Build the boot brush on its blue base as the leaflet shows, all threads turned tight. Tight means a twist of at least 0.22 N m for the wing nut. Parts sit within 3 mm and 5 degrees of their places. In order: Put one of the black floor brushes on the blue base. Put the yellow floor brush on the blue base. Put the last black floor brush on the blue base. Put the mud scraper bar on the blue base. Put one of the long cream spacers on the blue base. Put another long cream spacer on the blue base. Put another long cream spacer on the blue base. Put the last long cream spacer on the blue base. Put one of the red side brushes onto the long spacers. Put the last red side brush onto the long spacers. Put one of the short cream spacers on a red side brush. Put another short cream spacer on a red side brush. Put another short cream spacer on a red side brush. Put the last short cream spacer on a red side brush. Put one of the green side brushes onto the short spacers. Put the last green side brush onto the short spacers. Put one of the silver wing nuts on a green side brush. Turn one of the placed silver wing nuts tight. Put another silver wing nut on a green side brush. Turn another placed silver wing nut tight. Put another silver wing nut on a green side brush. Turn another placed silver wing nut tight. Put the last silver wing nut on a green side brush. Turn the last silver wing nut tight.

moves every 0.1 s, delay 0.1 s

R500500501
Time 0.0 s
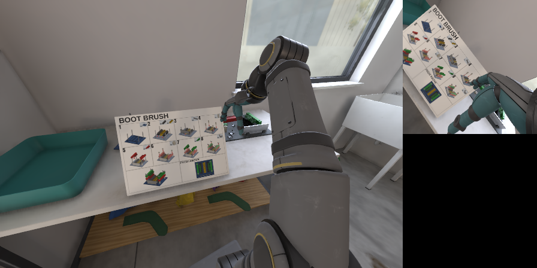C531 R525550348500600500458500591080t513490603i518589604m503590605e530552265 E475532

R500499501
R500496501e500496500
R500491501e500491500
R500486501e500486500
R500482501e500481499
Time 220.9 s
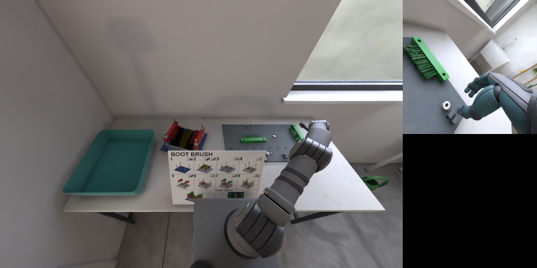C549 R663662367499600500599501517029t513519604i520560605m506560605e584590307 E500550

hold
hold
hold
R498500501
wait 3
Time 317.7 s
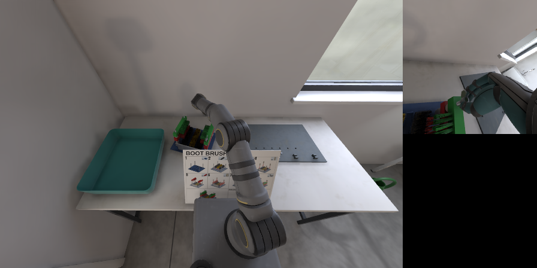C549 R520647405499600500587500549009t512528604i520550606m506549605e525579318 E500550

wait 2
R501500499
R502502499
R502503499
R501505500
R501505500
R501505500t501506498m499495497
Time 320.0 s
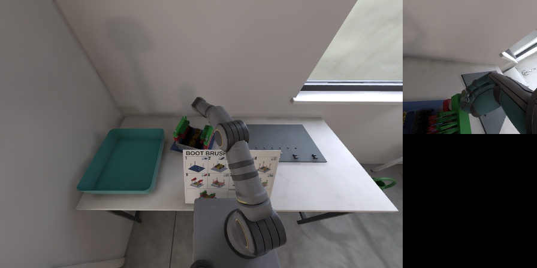C549 R520652405499600501587500549008t514528604i520550606m505548604e525580319 E500550

R502498500499500499500t500501500i500499500m500500501
R501498501t500499500i500501500m500501500
R499498503t500499500i500502500m500502500
R496498507t500498500i500503500m500503500
R494498512t500498500i500504500m500503500
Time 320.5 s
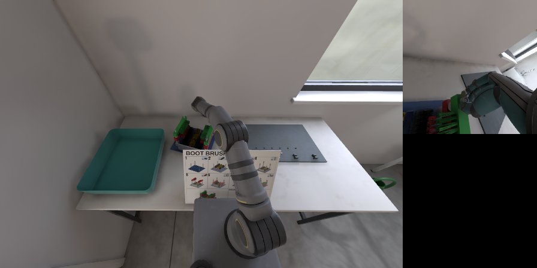C549 R520652405501600500587500549012t513526604i520551605m505549605e524581319 E500550

R497498519t500491500i500510500m500511500
R503499523t500490500i500511500m500514500
R513499521501500500500m500510500
R520499516502500500500t499496500
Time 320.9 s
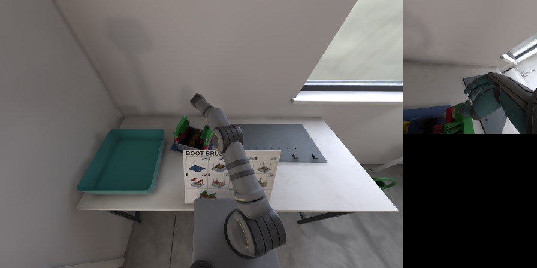C549 R519651411500600499587500549029t513518604i520560605m505560605e523590323 E500550

R525499507
R525499498
R520499489
R515499483
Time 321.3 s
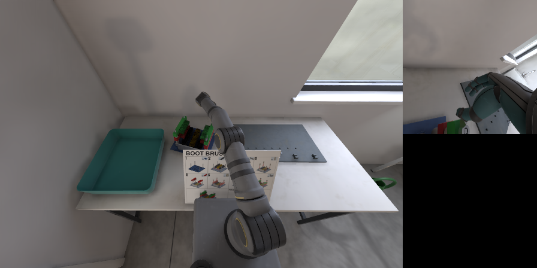C549 R526651415500600501587499549037t513514604i520564605m505564605e526591324 E500550

R509499482
R505499483
R502499489
hold
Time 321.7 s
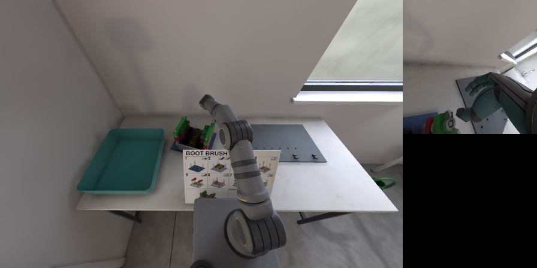C549 R530651409501600501587499549037t513514604i520564605m505564605e528581320 E500550

hold
hold
R498500494500498500500
R494500489500495500500
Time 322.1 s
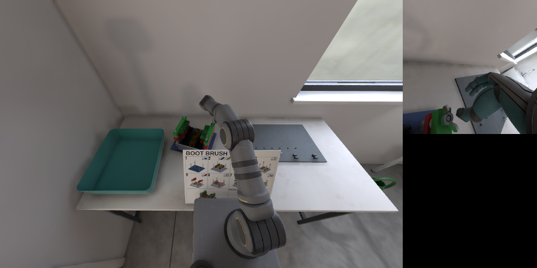C549 R530651407501600501587499550037t513514604i520564605m505564605e528579319 E500550

R490500489500493500500
R486500492500493500500
R483500498500493500500
R482500503500493500500
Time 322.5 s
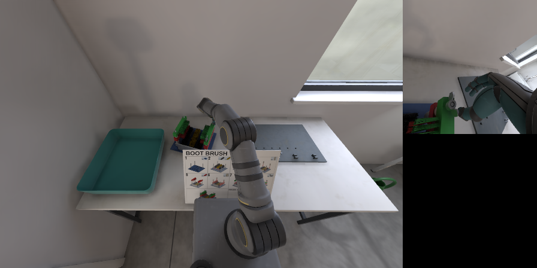C549 R526651404501600501583499556035t512516604i520564605m505564605e528575317 E500550

R484499510500493500500t501497501
R488500514500494500500
R494500517500494500500t503497501
R499500518500494500500
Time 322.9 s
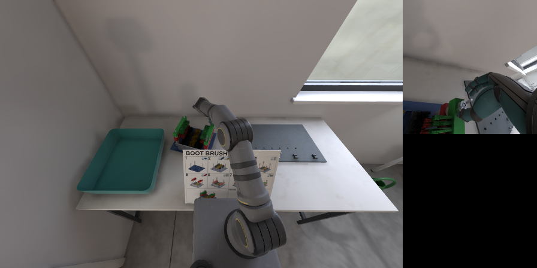C549 R521651407501600501577499563037t510514605i520564605m505564605e526577318 E500550

R506500518500493500500
R511500515501493500500t505502500
R516500510501493500500t504504500
R517499504500493500500t503506500
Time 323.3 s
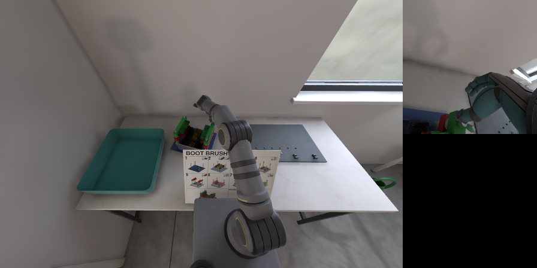C549 R523651413501600502571498570042t514509605i520564605m505564605e528581320 E500550

R517499498500493500500t501507499
R515500492500494500500t499508499e514484493
R512500487500494500500t497507499e512481490
R507500483500493500500t495505499
